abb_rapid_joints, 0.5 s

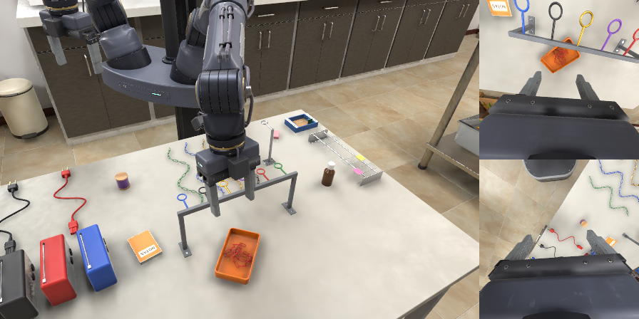R joints -46 40 -11 78 -9 75 40, 443 49 305, 0 0 -100, 0 100 0, 110. L joints 28 50 1 49 -26 65 37, 586 539 163, 9 15 -98, -84 54 0, 70. Torso joints 501. Camera 991 717 617, -73 -30 -62, -40 92 3
T_ROB_R: MoveAbsJ [-46.0,39.5,-11.3,78.3,-9.2,75.0,39.9], vmax, fine, tool0;
T_ROB_R: g_MoveTo 110.0;
T_ROB_L: MoveAbsJ [27.8,49.8,1.3,48.7,-26.1,64.9,37.1], vmax, fine, tool0;
T_ROB_L: g_MoveTo 70.2;
Set_torso [501.2];

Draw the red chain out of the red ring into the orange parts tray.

T_ROB_L: MoveAbsJ [26.8,47.7,1.2,48.4,-25.8,67.6,37.0], vmax, fine, tool0;
